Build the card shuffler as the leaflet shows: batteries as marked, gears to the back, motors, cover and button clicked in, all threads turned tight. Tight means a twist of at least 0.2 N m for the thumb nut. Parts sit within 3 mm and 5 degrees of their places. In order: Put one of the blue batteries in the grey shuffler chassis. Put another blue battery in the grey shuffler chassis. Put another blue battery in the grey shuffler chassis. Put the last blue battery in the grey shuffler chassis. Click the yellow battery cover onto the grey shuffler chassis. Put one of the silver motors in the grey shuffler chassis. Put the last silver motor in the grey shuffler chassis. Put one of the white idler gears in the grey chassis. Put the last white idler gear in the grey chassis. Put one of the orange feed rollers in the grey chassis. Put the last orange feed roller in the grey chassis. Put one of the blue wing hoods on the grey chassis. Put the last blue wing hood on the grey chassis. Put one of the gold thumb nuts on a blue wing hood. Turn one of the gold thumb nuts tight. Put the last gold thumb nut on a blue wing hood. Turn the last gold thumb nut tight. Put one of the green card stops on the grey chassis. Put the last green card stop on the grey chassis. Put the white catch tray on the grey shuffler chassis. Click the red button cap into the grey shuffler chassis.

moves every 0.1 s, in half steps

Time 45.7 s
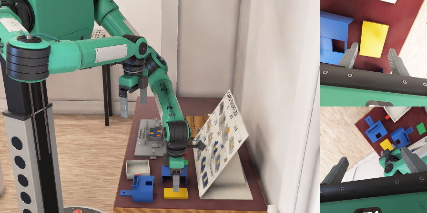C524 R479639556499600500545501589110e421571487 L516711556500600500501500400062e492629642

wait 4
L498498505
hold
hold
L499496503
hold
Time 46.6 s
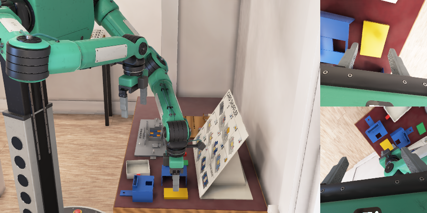C524 R479639556499600500545501589110e421571487 L516711556500600500501500400062e493630643

L499500503
L500512504
L500526504
L498534505
L498534505
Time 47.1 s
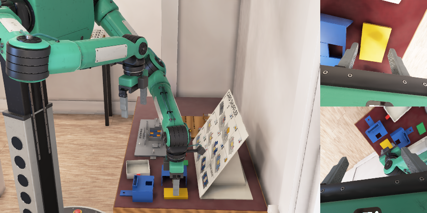C524 R479639556499600500545501589110e421571487 L516717556500600500501500400062e490631641

L500524504
L499514503
L499508503
L499502503499500498460
L499498503500500500460
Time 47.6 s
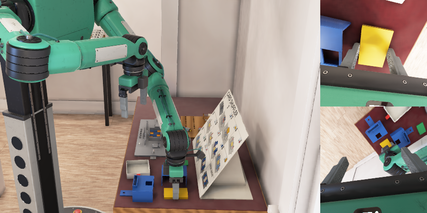C524 R479639556499600500545501589110e421571487 L516721556500600500501500400056e488631639

L500498504500500500490
L499498503500500500490
L499496503500500500490
L499480503
L499460503
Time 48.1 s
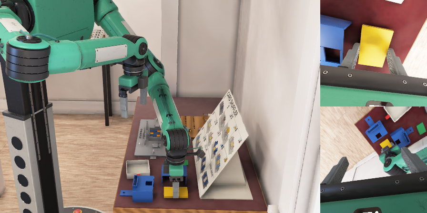C524 R479639556499600500545501589110e421571487 L516718556500600500501500400056e489631639

L499430503
L498410510498498501500
L493412538497486503500
L487428569498472505500e540502592
L480452600496460506500
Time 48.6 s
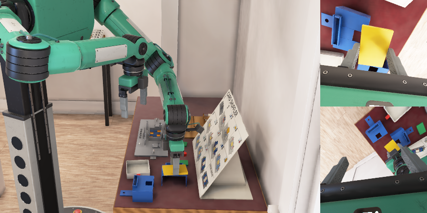C524 R479639556499600500545501589110e421571487 L514698566499600498515498401056e499630655

L474472620496454506500
L472490630498450505500
L472498632497448503500
L472504632499448503500
L472508630499448503500
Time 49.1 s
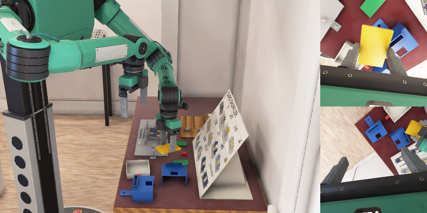C524 R480639556499600500545501589110e421571487 L508696600498600494558496418056e498637692

L474510629501448502500
L472512630501448502500
L473514628503448501500
L472516630503448501500
L474516629504450500500
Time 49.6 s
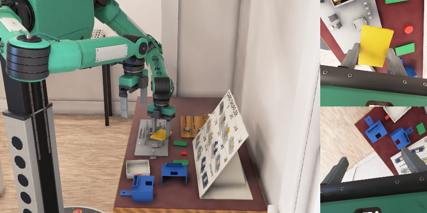C524 R480639556499600499545501589110e421571487 L501700635500600495589497455056e487635725

L473518628504450500500
L473520623504452500500
L474520612505456502500
L480518585505466502500
L484514559503476501500
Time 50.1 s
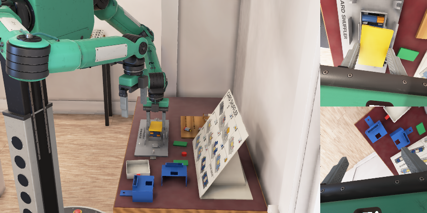C524 R480639557499600499545501589110e421571487 L496705663500600499600499492056e476625749

L491512534503484501500
L494510516
L496510506
L496506502
hold
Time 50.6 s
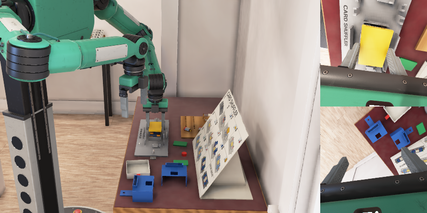C524 R480639556499600499545501589110e421571487 L495708666500600500600500497056e474623752

hold
hold
hold
L497500499
L497500497
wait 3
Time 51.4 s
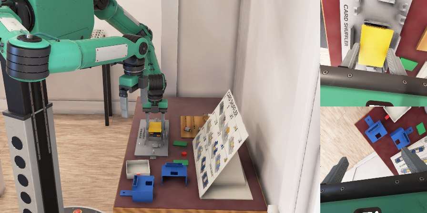C524 R480639556499600499545501589110e421571487 L495708666500600500600500497056e474624752

L497508499500498500500
L497518497
L497524497
L497522499
L497516499
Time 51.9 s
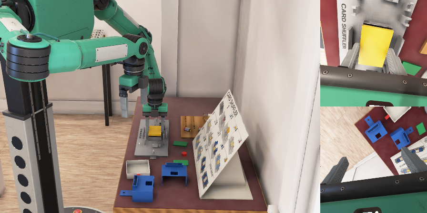C524 R480639556499600499545501589110e421571487 L495713665500600500600500498056e473626750

L497510499
L497510499
L498514501
L498520501
L498526501
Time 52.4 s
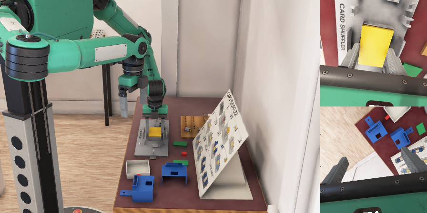C524 R479639556499600499545501589110e421571487 L495715665500600500600500498056e473627749

hold
hold
hold
hold
L498508501
L498496501
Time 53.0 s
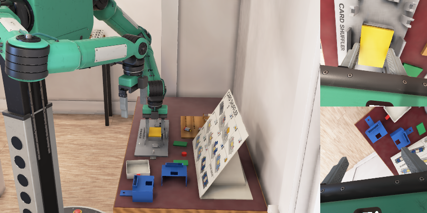C524 R479639556499600499545501589110e421571487 L495715665500600500600500498056e473627749

L497494499
hold
L497492499
hold
hold
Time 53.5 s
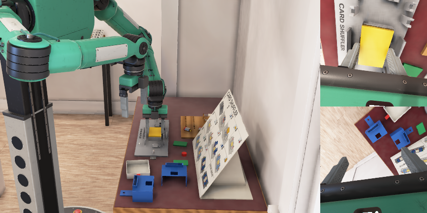C524 R480639556499600499545501589110e421571487 L495715665500600500600500498056e473627749

L497492499500500500512
hold
hold
L498500501
L498498501
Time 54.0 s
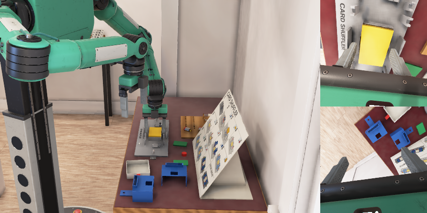C524 R480639556499600499545501589110e421571487 L495715665500600500600500498068e473627750

L498482501
L503464503500502500500
L526454510500512500500
L555456522500526500500
L589470533500540500500
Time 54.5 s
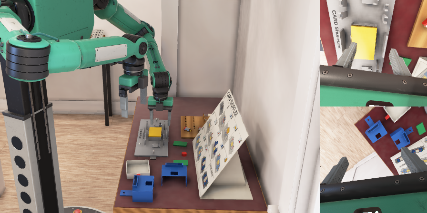C524 R480639556499600499545501589110e421571487 L503705668500600500599500484068e477621752

L612486541500550500480
L617498543500552500500
L609504540502548499500
L586508532501538497500
L558510523499528498500
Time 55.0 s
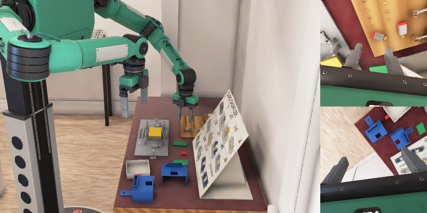C524 R480639557499600499545501589110e421571487 L531706678500600500584500446048e485614751

L532512512499516498500
L513510505499508498500
L504508500
L500506500
L497502499502500499500
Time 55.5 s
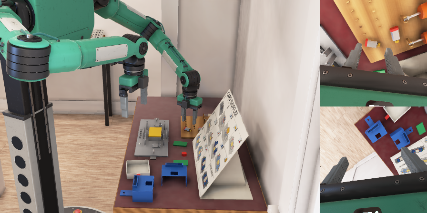C524 R480639556499600499545501589110e421571487 L535709679500600499581500441048e486615749

hold
hold
hold
L496514500
L495530498
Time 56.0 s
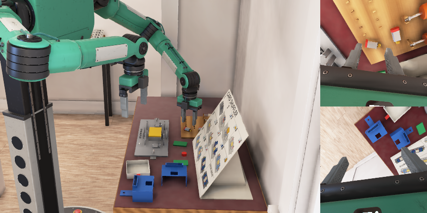C524 R480639557499600499545501589110e421571487 L534711679500600500581500441048e486616749

L495536498
L497532499
L497524499
L498514501
L498508501
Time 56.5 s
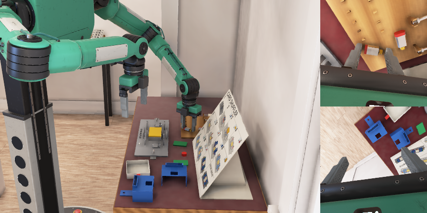C524 R480639556499600499545501589110e421571487 L534718679500600500581500441048e485620746

L497504499500500500460
L497500499500500500460
L497498499500500500463
hold
L497496499
L497482499
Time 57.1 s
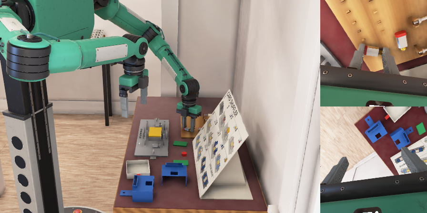C524 R480639556499600499545501589110e421571487 L534719679500600500581500441035e485621745

L493464503500498500500
L471448515500486500500
L445444528502472499500
L415454539502458499500
L392470543501450502500
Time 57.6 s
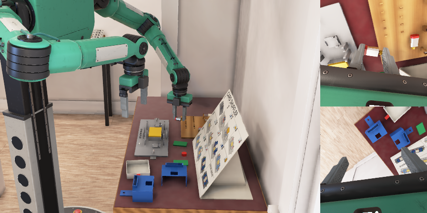C524 R480639557499600499545501589110e421571487 L520707686501600501593500462035e481611756

L391488535498448501500
L399500524498452501500
L423508514498464501500
L447510508500476500500
L469512505500486500500
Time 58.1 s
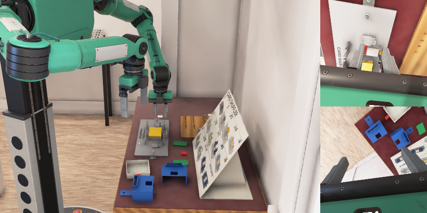C524 R480639556499600499545501589110e421571487 L500708691500600500600500495035e474603765

L483512501500492500500
L493508499
L497504499
hold
hold
hold
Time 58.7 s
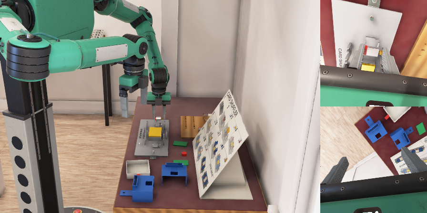C524 R480639557499600499545501589110e421571487 L499710691500600500600500498035e473605765

L497510499
L497522499
L496526500498500501500
L496524500
L497518499
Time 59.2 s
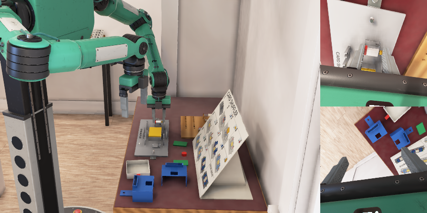C524 R480639557499600499545501589110e421571487 L499716691500600499600500497035e472608764

L497510499
L497504499
L497502499
L497502499
L497502499
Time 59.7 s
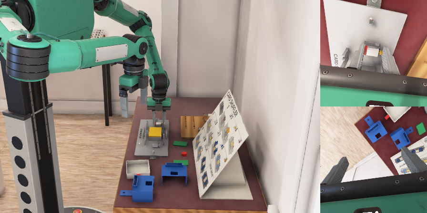C524 R480639556499600499545501589110e421571487 L499717691500600499600500498035e472610763

L500500500
L500502500
hold
L497504499
L497508499
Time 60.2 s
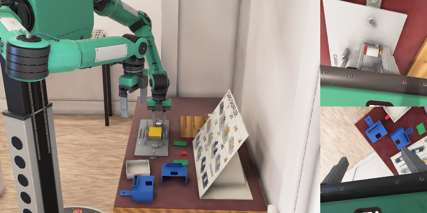C524 R480639556499600499545501589110e421571487 L499718691500600499600500498035e472610763

L497510499
L497516499
L497522499
hold
L496522500
hold
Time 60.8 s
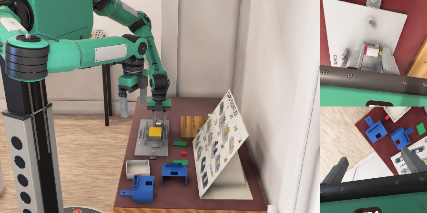C524 R479639556499600499545501589110e421571487 L499718691500600500600500498035e472610763

hold
L497508499
L497496499
L497494499
hold
hold
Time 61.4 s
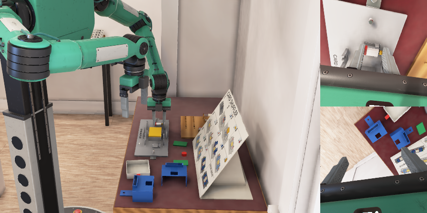C524 R480639557499600499545501589110e421571487 L499718691500600500600500498035e472610763

hold
hold
hold
L497494499500500500510
L497494499500500500507
